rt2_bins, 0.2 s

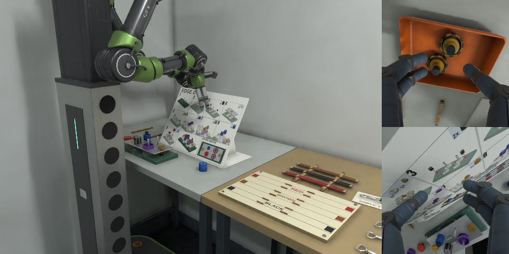R 320 -172 228, 29 -1 -96, -63 -76 -18, 51, tips 0 -35 145, 12 33 146, -12 33 147. L 591 167 87, 0 7 -100, 3 -100 -7, 51, tips 0 35 145, 12 -34 147, -12 -34 147. Base. Camera -686 -1026 500, 71 65 -28, 68 -74 -1

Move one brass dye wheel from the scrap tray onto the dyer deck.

0 128 128 128 128 128 128 152 128 128 128 128 128 128 128 128 128 134 125 121 130 127 135 151 128 128 128 128 128 128 128 128 128 128 128 128
